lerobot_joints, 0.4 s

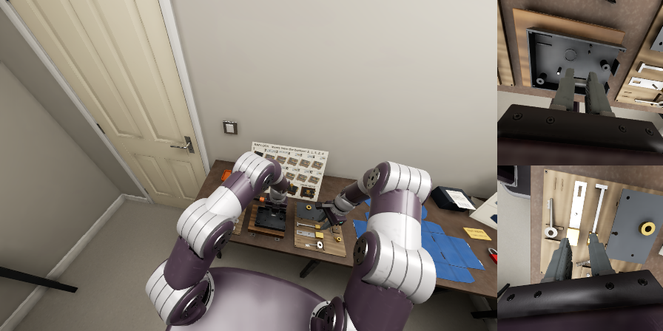R joints 13 42 17 95 18 33 40, 445 -239 1008, -7 20 -98, 93 36 1, 28. L joints -27 43 23 82 0 33 -152, 455 -14 1004, 0 0 -100, 1 -100 0, 20. Torso joints 864. Base. Camera 23 16 1743, 69 16 -70, 22 -98 0
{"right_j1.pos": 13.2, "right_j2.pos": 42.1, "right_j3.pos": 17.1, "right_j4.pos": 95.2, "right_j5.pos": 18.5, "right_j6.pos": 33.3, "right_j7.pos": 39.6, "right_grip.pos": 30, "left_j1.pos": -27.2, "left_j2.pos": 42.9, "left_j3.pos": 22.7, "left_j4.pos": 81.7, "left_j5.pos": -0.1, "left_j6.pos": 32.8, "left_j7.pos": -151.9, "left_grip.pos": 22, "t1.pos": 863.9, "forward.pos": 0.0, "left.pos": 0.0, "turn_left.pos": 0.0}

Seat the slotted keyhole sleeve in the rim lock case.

{"right_j1.pos": 13.1, "right_j2.pos": 42.1, "right_j3.pos": 17.1, "right_j4.pos": 95.2, "right_j5.pos": 18.4, "right_j6.pos": 33.3, "right_j7.pos": 39.7, "right_grip.pos": 30, "left_j1.pos": -27.1, "left_j2.pos": 45.1, "left_j3.pos": 23.1, "left_j4.pos": 80.3, "left_j5.pos": -0.1, "left_j6.pos": 31.6, "left_j7.pos": -152.1, "left_grip.pos": 12, "t1.pos": 863.9, "forward.pos": 0.0, "left.pos": 0.0, "turn_left.pos": 0.0}
